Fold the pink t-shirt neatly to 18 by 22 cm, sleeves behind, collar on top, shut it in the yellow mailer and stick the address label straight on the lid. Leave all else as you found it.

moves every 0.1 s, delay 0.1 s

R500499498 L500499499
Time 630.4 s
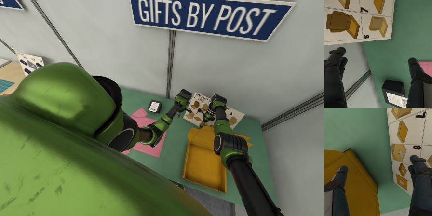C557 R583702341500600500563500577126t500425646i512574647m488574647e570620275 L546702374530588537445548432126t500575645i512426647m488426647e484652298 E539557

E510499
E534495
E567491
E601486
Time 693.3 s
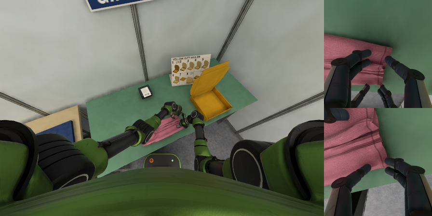C562 R545740325497600507598501521028t500477645i512522646m488522646e554656244 L533739351503600494591499542028t500523645i512478646m488477646e473640285 E500562

hold
R498501499 L499501499
R498503500 L499503498
R497506500499499500500 L499506498501500501500
R497508501 L499508498
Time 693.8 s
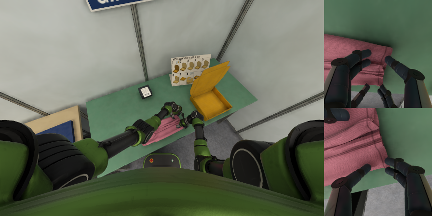C562 R545740325497600507598501521028t500477645i512522646m488522646e554656244 L533740351503600494591499542028t500523645i512478646m488477646e473640285 E500562

R496509501499499499500 L498509498
R496510500499499499500 L498509498
R496508500 L498509497501500500500
R496507499 L499507498
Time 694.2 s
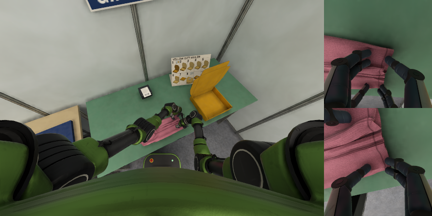C562 R544743326498600505598501522028t500477645i512522646m488522646e554656246 L533743351503600495591500542028t500523645i512478646m488477646e474639287 E500562

L499504498
hold
R499502499 Li500500501
Ri500500501 Lt500501501i500499501
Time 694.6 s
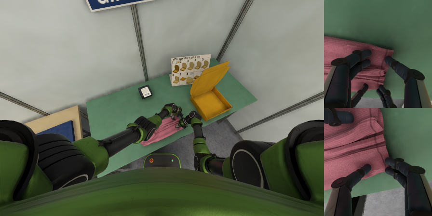C562 R543744326498600505597501522028t500477645i512522646m488522646e554656248 L533744351503600496591499542028t500523645i512478646m488477646e476637289 E500562

Lm500501500
Rt500499501
Rt500501501i500498501m500498501 Lt500499500i500502500m500503500
R499502499t500506498i500495499m500495499 L498502497t500494498i500504499m500504499
R498503498t500515495i500488497m500488497 L497503497t500487495i500509497m500509497
Rt500522491i500483494m500483494 Lt500480492i500515495m500515495
Rt500517493 Lt500481492i500515495m500515495
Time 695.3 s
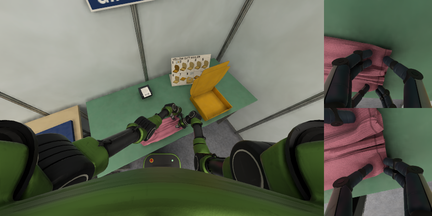C562 R543744326498600505598501522016t500483643i512517645m488517646e554656248 L533744351503600496591499542018t500517643i512482645m488482645e476637289 E500562

Rt500507498i500493499m500493498 Lt500489495i500511497
Rt500501501i500498501m500497500 Lt500496499i500506499m500505499
Rt500500501m500498501 Lt500497500i500505500m500503500
Rt500499501i500499500m500499500 Lt500498501i500504500
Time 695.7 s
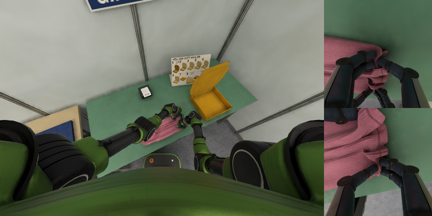C562 R543745326498600505598501522001t500492641i512510644m488510644e554656247 L532745351503600496591500542000t500507640i512489643m488490643e475638289 E500562

Rt500502500i500498500m500497500 Lt500492498i500508498m500507498
Rm500498499
Rt500507498i500494499m500494498 Lt500488494i500512495m500511496
Rt500511495i500491497m500491496 Li500512496
Rt500516492i500486494m500486494 L498501498t500486493i500514495m500513495
Rt500517491i500485494m500485494 Lt500485492i500515494m500513494
Lm500514494
Rt500517491i500486494m500485493
hold
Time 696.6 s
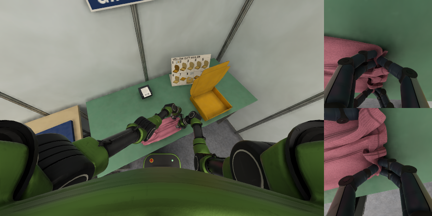C562 R543745326498600505598501522000t500493642i512508644m488508645e554656248 L532744351503600496591499542000t500506641i512490645m488491644e475638289 E500562

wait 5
R499499499 L498499498
R498497499 L497497498499500500500
R497492498501500501500 L495492498
R495487497502500501500 L492486497498500499500t500484492
R493481495503500501500 L490481497497500499500
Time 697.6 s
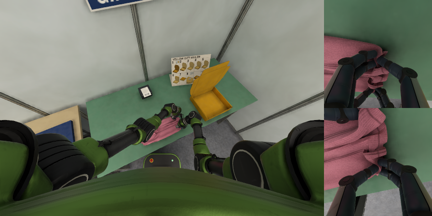C562 R542744325497600505597501522000t500493642i512508644m488508645e554656247 L532743351503600495591500542000t500506641i512490645m488492644e474639287 E500562

R490478494503500501500i500486494 L487477495497500498500i500515494
R488476493503500501500 L485475495497500498500
R486476493503500501500t500517491 L483475495497500498500i500516493m500514494
R485476492503500500500m500485493 L482475495497500498500
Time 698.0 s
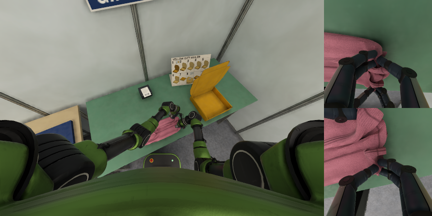C562 R540737324496600508598502522000t500493642i512507645m488508645e554656242 L528737350504600492591499542000t500506642i512490645m488491644e468644281 E500562

R483476492503500500500 L481476494496500498500
R482477490503500499500i500486493 L479476493497500498500t500484491
R480477490503501499500 L477477492497500498500t500484491m500514493
R478477488503501499500 L476477490497500498500
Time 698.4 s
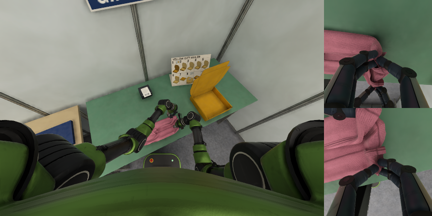C562 R535730322497599512598501522000t500494642i512507645m488508645e554656236 L523729348507599488591499542000t500505641i512492645m488492644e463648276 E500562

R476477488503501500500 L475477490497500498500
R476478488503500500500 L475479490497500498500
R478481489503500500500 L477481491497500498500
R482485491 L481485492
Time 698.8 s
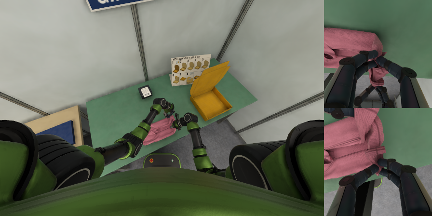C562 R528723319498599515598499521000t500494642i512507645m488508645e555655230 L515723345509599486591498542000t500505641i512492645m488492644e457651270 E500562

R487489493 L486489494
hold
hold
hold
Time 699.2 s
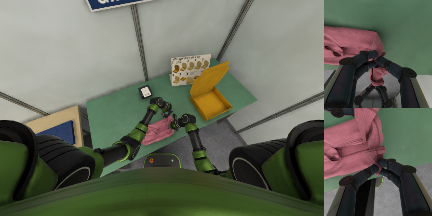C562 R524720317498599516598498521000t500494642i512507645m488508645e557655227 L511719344510598484591498542000t500505641i512492645m488492644e455652267 E500562

hold
R498498498 L498498498
R496496497 L496496497
R492492495 L491492496
R488488493501501499500 L487488495500500499500
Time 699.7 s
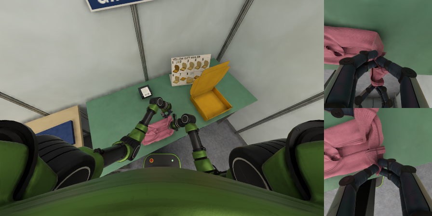C562 R523719317498599516598499521000t500494642i512507645m488508645e557655227 L511719343510598484591498542000t500505641i512492645m488492644e454652267 E500562

R482484491 L482484494
R478482489 L477482492
R474481487 L472481490499500499500
R470480485500500499500 L468480489
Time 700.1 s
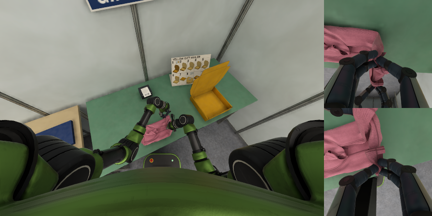C562 R519715315499599517598498520000t500494642i512507645m488508645e558654225 L506715342511598484591497542000t500505641i512492645m488492644e452653264 E500562

R468482484500501499500 L466482487499500498500
R467485483501501499500 L466485487
R467489484501501499500 L466489487500500498500
R468493484501501498500 L467493487501500497500
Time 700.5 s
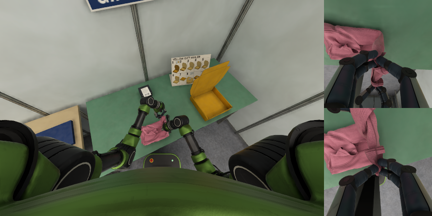C562 R510710311500599517598496520000t500494642i512507645m488508645e561654225 L496709339513598484590496543000t500505641i512492645m488492644e448655258 E500562

R468498484502501497500 L467499487502500495500
R469504484502501496500 L468505487503500492500
R470511484503500495500 L468511488504500491500
R471516485503500494500 L469516487505500490500
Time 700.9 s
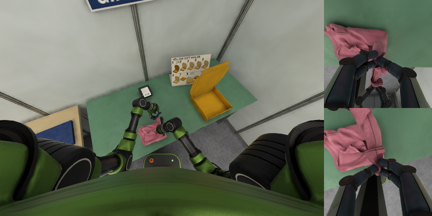C562 R500709306504598519598493518000t500494642i512507645m488508645e564654228 L486708335517597485590491542000t500505641i512492645m488492644e445656251 E500562

R471519486504500494500 L470519487506500489500
R472521486504501494500 L471521487506500489500
R472522486504501494500 L471523487506500489500
R472523485503501493500 L471524488505501489500
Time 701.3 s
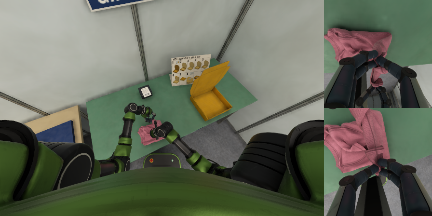C562 R491714302511597522597485518000t500494642i512507645m488508645e564655233 L477714332528595491588478542000t500505641i512492645m488492644e444656244 E500562

R472523486503500493500 L472525487505501488500
R473525486503500493500 L472525488506500488500
R473525486504500493500 L473526487506500488500
R474526486504500493500 L473527487506500489500
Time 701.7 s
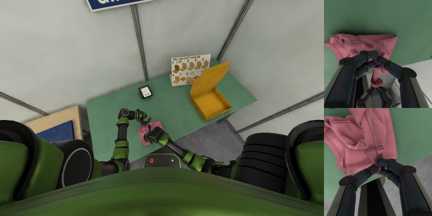C562 R483721298518595525596477516000t500494642i512507645m488508645e560656238 L468721329540591495585465539000t500505641i512492645m488492644e444656241 E500562

R475525486503500494500 L475526487505500489500
R477525487503500495500 L476525488505500490500
R479523489502500496500 L479522489504500492500
R482520490502499496500 L482520490504500494500
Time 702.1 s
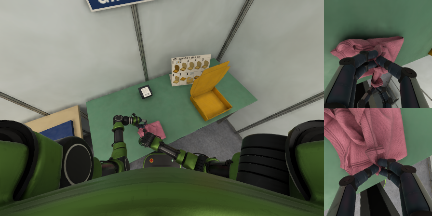C562 R475729295525592529594469515000t500494642i512507645m488508645e553656243 L460729325551586501580452537000t500505641i512492645m488492644e444656243 E500562

R485516492 L486516491503500495500
R489513493501500498500 L489513493502500496500m500514494
R493509495501500499500 L493509495501500497500
R495506496501500499500 L495506496i500515493
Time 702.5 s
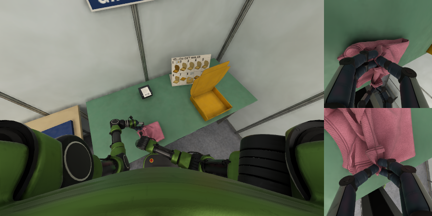C562 R470735292529591531593465515000t500494642i512507645m488508645e547656245 L456735323557582504576445535000t500505641i512492645m488493644e442656246 E500562

hold
L499501499
hold
hold
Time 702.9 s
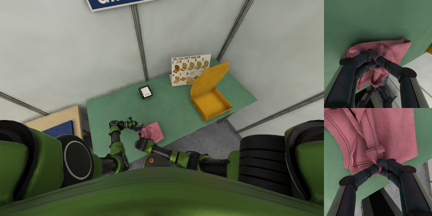C562 R469737291530590531592464515000t500494642i512507645m488508645e545656246 L454737322558581504575444535000t500505642i512492645m488493645e442656248 E500562

hold
hold
hold
R502499500 L502500499
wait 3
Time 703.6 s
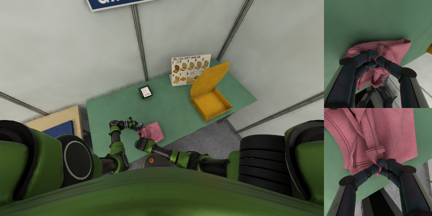C562 R469737292530590531592465515000t500494642i512507645m488508645e545656246 L454737322558581504575444535000t500505642i512492645m488493645e441656248 E500562

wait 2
R501500499
R502500499t500515492i500487494m500486494 Lt500485492i500514494m500512494
R504501500t500513494i500489495m500488495 L502500500t500488494i500511495m500510495
R505501501t500512495i500490496m500489496 Lt500489495m500509496
R506502501t500508497i500493497m500493497 L502501500t500493497i500507497m500506497
R506502501t500498501i500501500m500501500 L502501500t500503501i500499500m500498500
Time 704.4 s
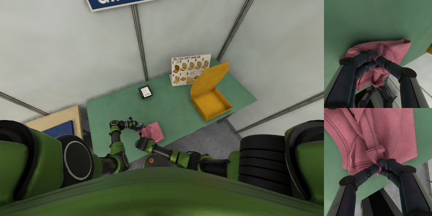C562 R470737292530590531592464515000t500494642i512508645m488508645e546656246 L455737322558581504575444535000t500505642i512492645m488493645e441656248 E500562

R505501501t500491502i500506501m500506501 L502501499t500510504i500494502m500493502
Rt500490503i500507501m500507501 Lt500512504i500492502m500492502
R502500500t500489502i500509501m500508501 Lt500512503i500492501m500492502
Rt500494501i500505501 Lt500506500i500495500
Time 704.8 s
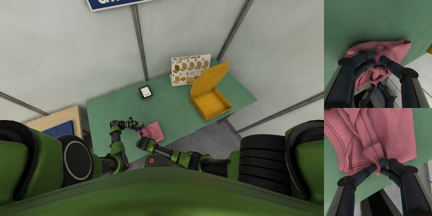C562 R471738293530590531592465515009t500487645i512512646m488513646e547656246 L455738322558581504575444535010t500514645i512487646m488487646e441656248 E500562

Lt500502500i500498500
Rt500497500i500503500m500503500 Lt500502500i500497500m500496500
Ri500503500 L500499499t500502500i500497500
R500498499t500497500i500504500m500504500 L500498499t500503500i500496500m500496500
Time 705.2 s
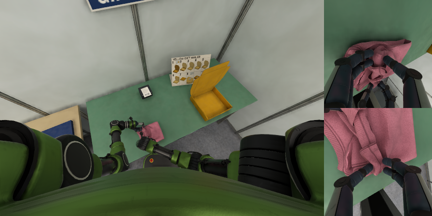C562 R471738293530590531592464515021t500480646i512518647m488518647e547656246 L455738322558581504575444535020t500520646i512482647m488482647e441656248 E500562

Rt500497500i500504500m500504500 L499498499t500503500i500496500m500497500
Rt500497500i500504500m500504500 L499498498t500503500i500496500m500497500
R500498499t500496500i500504500m500504500 L499498498t500504500i500495500m500496500
R500498499t500496500i500504500 L499497498i500497500
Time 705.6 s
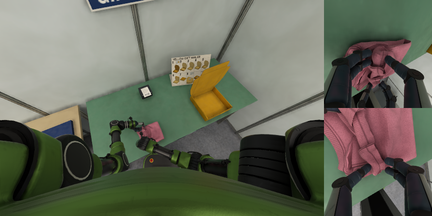C562 R471738293530590531592465515029t500477646i512522647m488523647e547656246 L455737322558581504575444535028t500523646i512478647m488478647e441656248 E500562

R499496498m500502500 L499495498500500501500t500503500i500497500m500497500
R498494498499500501500 L498493498499500502500
R497490497499500502500m500501500 L497489497499500504500
R496485496498500503500 L496485497498500505500
